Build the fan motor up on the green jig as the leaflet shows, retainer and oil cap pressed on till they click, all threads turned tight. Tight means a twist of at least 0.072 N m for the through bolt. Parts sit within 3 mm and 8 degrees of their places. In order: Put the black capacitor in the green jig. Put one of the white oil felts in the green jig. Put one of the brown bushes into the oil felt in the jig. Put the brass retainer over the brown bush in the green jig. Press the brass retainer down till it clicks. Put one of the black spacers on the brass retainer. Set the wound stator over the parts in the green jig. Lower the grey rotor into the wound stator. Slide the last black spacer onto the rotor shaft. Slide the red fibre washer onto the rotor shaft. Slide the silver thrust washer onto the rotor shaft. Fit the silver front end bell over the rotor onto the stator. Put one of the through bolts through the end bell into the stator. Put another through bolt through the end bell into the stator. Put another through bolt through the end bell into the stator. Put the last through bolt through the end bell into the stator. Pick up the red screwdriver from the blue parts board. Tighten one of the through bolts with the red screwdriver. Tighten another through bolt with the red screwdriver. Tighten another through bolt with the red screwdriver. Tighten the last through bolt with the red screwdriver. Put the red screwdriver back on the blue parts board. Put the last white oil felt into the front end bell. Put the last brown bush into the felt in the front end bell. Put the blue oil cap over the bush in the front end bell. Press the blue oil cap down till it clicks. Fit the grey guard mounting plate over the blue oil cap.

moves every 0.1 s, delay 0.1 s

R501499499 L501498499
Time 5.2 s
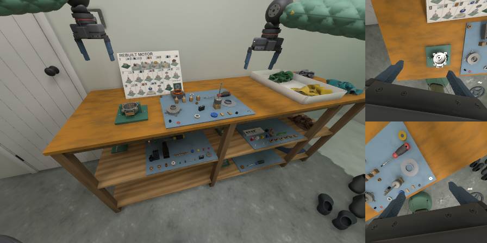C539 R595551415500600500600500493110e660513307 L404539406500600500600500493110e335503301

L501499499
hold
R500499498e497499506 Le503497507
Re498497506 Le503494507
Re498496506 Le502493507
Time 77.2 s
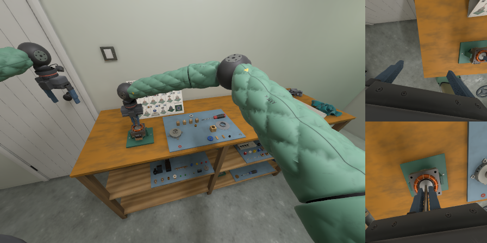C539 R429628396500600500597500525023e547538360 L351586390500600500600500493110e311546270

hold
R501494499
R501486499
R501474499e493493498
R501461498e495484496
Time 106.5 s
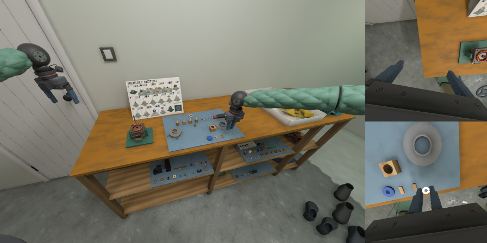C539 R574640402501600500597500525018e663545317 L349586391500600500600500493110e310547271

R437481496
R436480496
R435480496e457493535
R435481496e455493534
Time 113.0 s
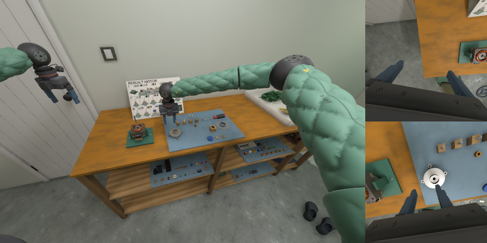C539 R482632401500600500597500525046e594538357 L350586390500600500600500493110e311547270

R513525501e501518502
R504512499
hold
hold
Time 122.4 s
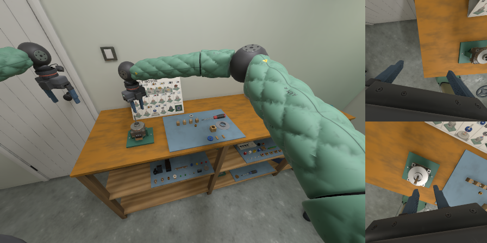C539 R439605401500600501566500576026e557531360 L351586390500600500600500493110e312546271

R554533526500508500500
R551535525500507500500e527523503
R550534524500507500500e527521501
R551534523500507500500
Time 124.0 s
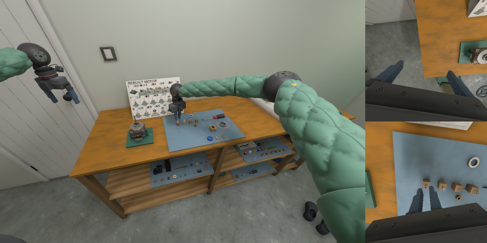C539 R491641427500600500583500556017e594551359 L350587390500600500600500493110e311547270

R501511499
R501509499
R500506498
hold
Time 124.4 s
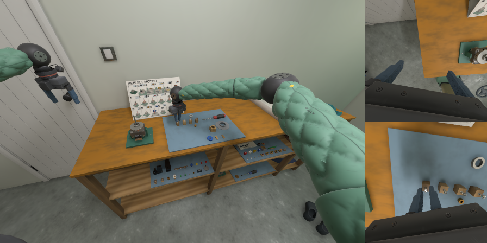C539 R491646427500600500583500556017e593553359 L350587390500600500600500493110e311547270

hold
R501498499
hold
R501498499
hold
R500498499
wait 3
R501499499500500500497
R501499499500500500496
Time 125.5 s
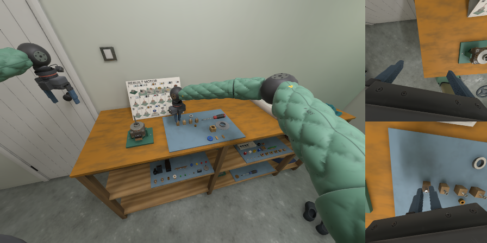C539 R491646427500600500583500556017e593553359 L350587390500600500600500493110e311547270

hold
R501498498500500500497
hold
R501498499500500500497
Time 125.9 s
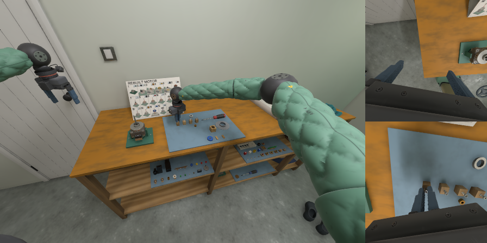C539 R491646427500600500583500556009e593554359 L350587390500600500600500493110e311547270

hold
hold
R501494498
R501486498
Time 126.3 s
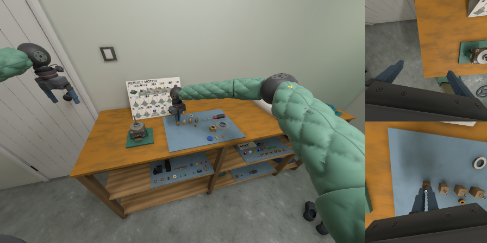C539 R491646427500600500583500556008e593554359 L350587390500600500600500493110e311547270

R501477499
R501469499
R491465496
R473464489
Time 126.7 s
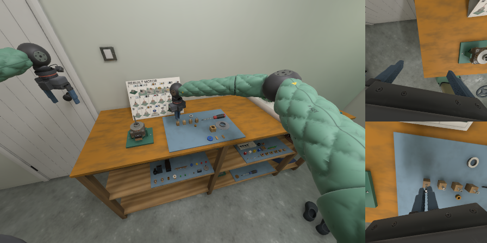C539 R491638427500600500583500556008e594550359 L350587390500600500600500493110e311547270

R456468483
R447473480e454490507
R445478480
R445478480
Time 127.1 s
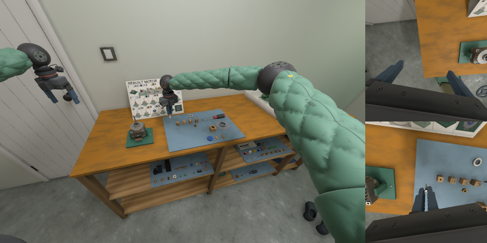C539 R475626422500600500583500556008e583543360 L350587390500600500600500493110e310547270

R445479478
R445479478
R445479479e446497500
R443478479e443496498
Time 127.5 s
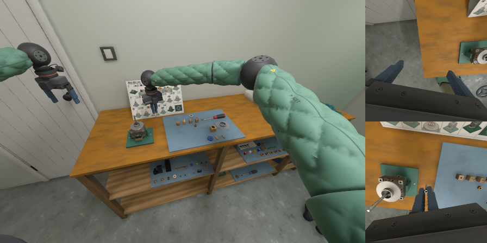C539 R453618414500600500583500556008e567539361 L350587390500600500600500493110e311546270

R444480479e443498496
R445483479
R451496481
R467518487
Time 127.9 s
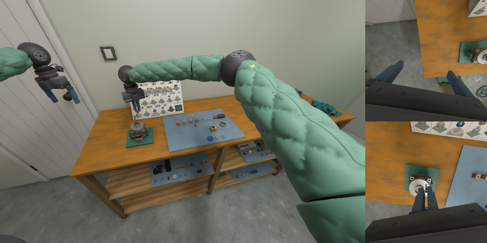C539 R429610405500600500583500556008e547535360 L350586390500600500600500493110e311546270

R483531492
R494529496
R500517498
R501507498
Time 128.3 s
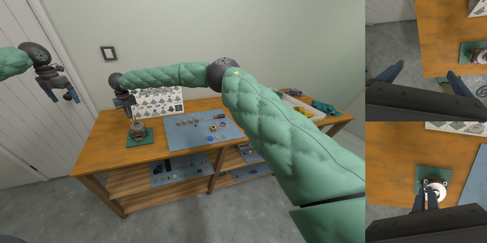C539 R419619402500600500583500556008e538541359 L351586390500600500600500493110e312546271

hold
hold
R501498499
R502500499
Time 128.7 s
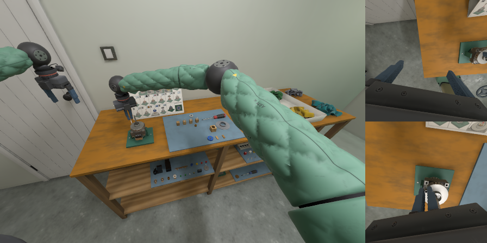C539 R419622402500600500583500556008e537542359 L351586390500600500600500493110e311546270

R502504499
R502505499
R501504498
R501503498
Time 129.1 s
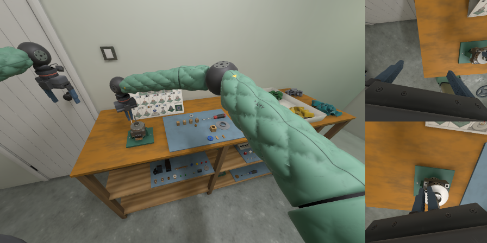C539 R419623402500600500583500556008e538544360 L351586390500600500600500493110e311546270

R501503498
R501502499
hold
hold
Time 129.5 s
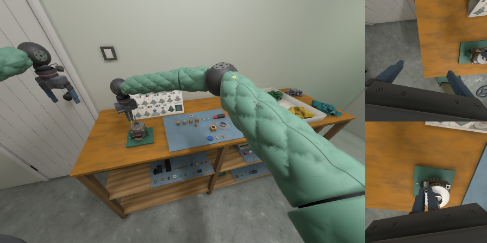C539 R419625402500600500583500556008e538544360 L351586390500600500600500493110e312546270

hold
R501502499
R501506499
R501508499
R501507499500500500509
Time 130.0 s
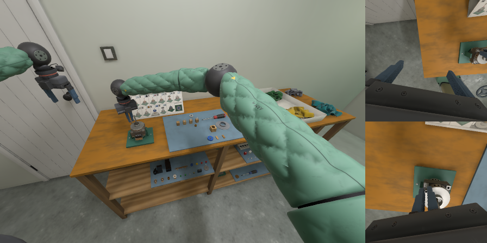C539 R419627402500600500583500556008e537545360 L351586390500600500600500493110e311546270

hold
hold
R502498499
hold
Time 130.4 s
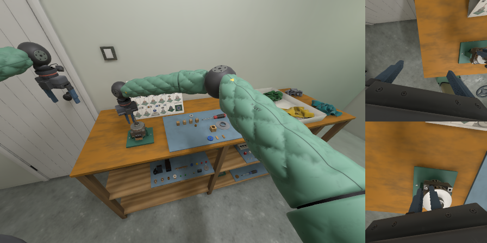C539 R419629402500600500583500556017e537547360 L351586390500600500600500493110e312546270

hold
hold
R501490498
R504482499
R518479505e507492500
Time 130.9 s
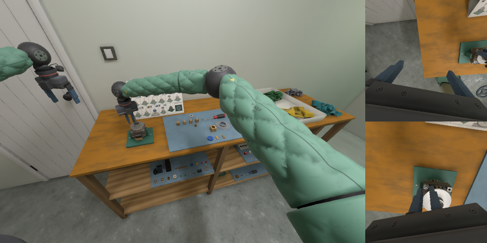C539 R419628402500600500583500556017e537546360 L351586390500600500600500493110e312546270

R536484511
R551495516
R557507517
R560513519
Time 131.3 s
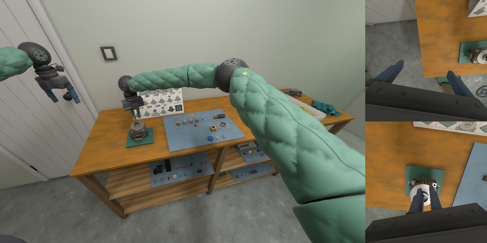C539 R431623406500600500583500556017e549542361 L351586390500600500600500493110e312546271

R559513519
R560513519e538510501
R560513518e536510500
R558512517e535510498
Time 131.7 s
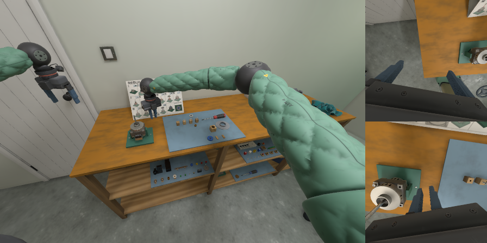C539 R456629414500600500583500556017e569544362 L350586390500600500600500493110e311546270

R559513518
R560513519
R558513518
R557513518
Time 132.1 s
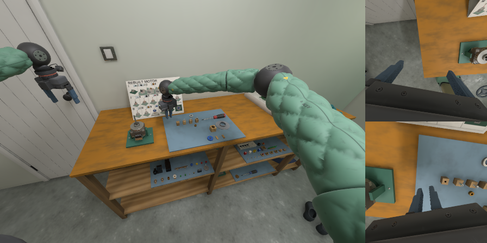C539 R479635422500600500583500556017e586546360 L350586390500600500600500493110e311546270

R554511517
R542508512e516510497
R527505507e506507499
R512501503
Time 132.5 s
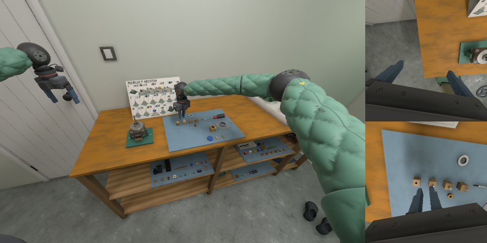C539 R500640429500600500583500556017e600550357 L350586390500600500600500493110e310547270

hold
hold
hold
R502504498
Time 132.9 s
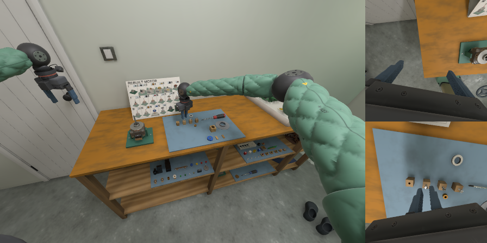C539 R503641430500600500583500556017e601550357 L350587390500600500600500493110e311547270

R502509498
R501512498
R500510499
R500506499
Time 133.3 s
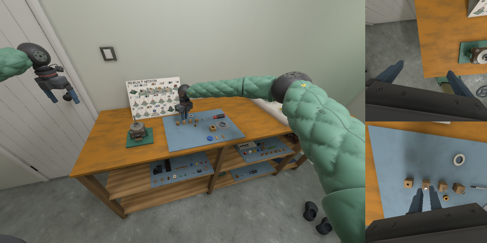C539 R503644430500600500583500556017e601552357 L350586390500600500600500493110e310547270

hold
hold
hold
R501498499500500500497
R501498499500500500496
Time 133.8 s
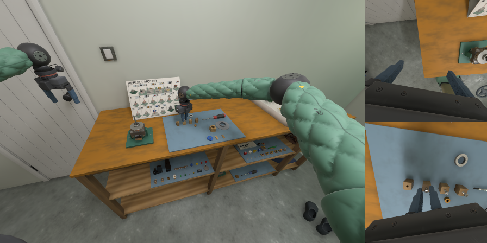C539 R503646430500600500583500556017e601553357 L350586390500600500600500493110e310547270

hold
R501498499501500500497
hold
R501499499500500500497
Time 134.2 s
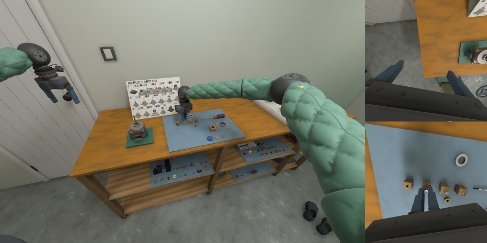C539 R503646430500600500583500556010e601553357 L350587390500600500600500493110e310547270

R501499499
hold
R501494499
R501486499
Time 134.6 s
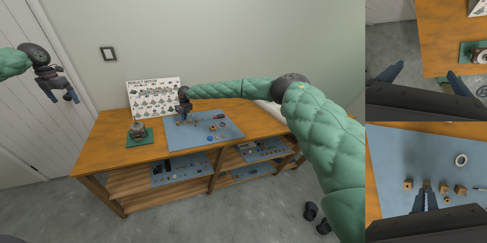C539 R503646430500600500583500556008e601553357 L350586390500600500600500493110e310547270

R501475499
R500465498
R489461492e488483502
R471464481
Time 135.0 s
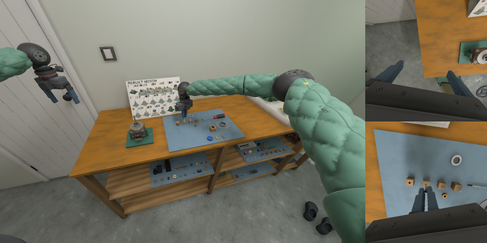C539 R503638430500600500583500556008e602549356 L350587390500600500600500493110e310547270

R454470473
R448475470
R446477469
R445478468e458491507
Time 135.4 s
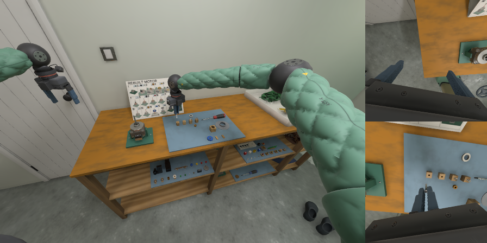C539 R487625421500600500582499557008e594541358 L350587390500600500600500493110e310547270

R446478467e456490506
R446477468e455492505
R445478467e453495504
R446478468e451495503
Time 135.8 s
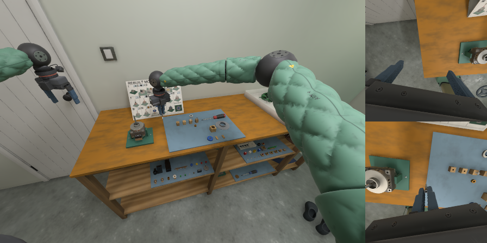C539 R464617408500600500583500556008e579535359 L350587390500600500600500493110e311547270

R445478468e450495501
R446477469e449496500
R447483468e449497498
R447491468
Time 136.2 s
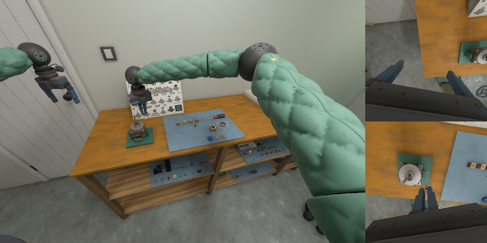C539 R441608396501600500583500556008e562530360 L350586390500600500600500493110e311546270

R456509473500500501500
R473531483
R491541493
R499535498
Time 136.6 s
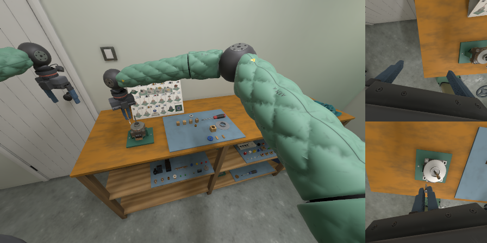C539 R424612386500600500583500556008e547532359 L351587390500600500600500493110e312546271

R502520499
hold
hold
hold
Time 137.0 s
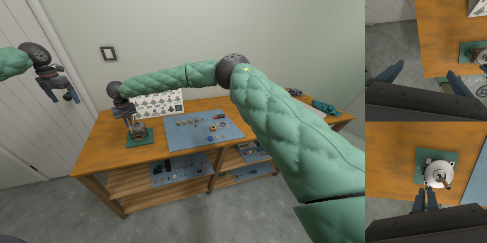C539 R423622385500600500583500556008e545538360 L351586390500600500600500493110e311546270

R501499499
hold
hold
R502499500
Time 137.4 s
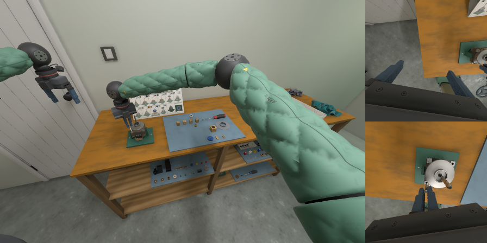C539 R423622386500600500583500556008e545538360 L351587390500600500600500493110e312546271

hold
hold
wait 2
R500500499
R500502499
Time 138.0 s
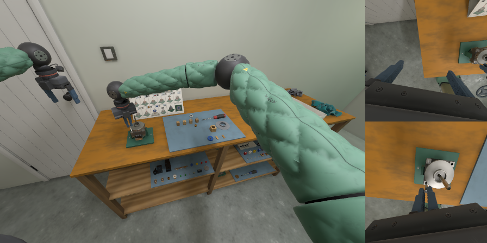C539 R424622386500600500583500556008e545538360 L351586390500600500600500493110e311546270

R501504498
R501503499
R501503499
R501503499
